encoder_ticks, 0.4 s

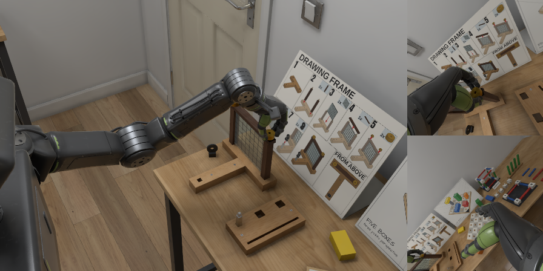R joints 9 72 9 131 -114 56 -68, 469 -267 349, 46 81 -37, 78 -57 -26, 96, tips 15 -12 123, 21 106 124, 4 106 125, -13 107 122, -28 104 102. L joints 58 18 -16 69 12 -88 22, 668 295 198, -1 0 -100, -96 -30 1, 22, tips 16 -28 124, 24 -64 125, 6 -66 125, -10 -40 61, -21 -39 55. Torso joints 442. Base. Camera 200 -534 1052, 24 70 -68, 94 -33 -1
2152,2870,2155,3534,754,2683,1269,96,15,-12,123,21,106,124,4,106,125,-13,107,122,-28,104,102,2707,2252,1861,2828,2187,1042,2301,22,16,-28,124,24,-64,125,6,-66,125,-10,-40,61,-21,-39,55,442,0,0,2048

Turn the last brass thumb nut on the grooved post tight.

2151,2870,2154,3533,755,2683,1268,96,15,-12,123,21,106,124,4,106,125,-13,107,122,-28,104,102,2746,2304,1897,2712,2503,1103,1797,7,17,-33,123,24,-61,124,5,-64,124,-10,-40,60,-21,-39,55,442,0,0,2048
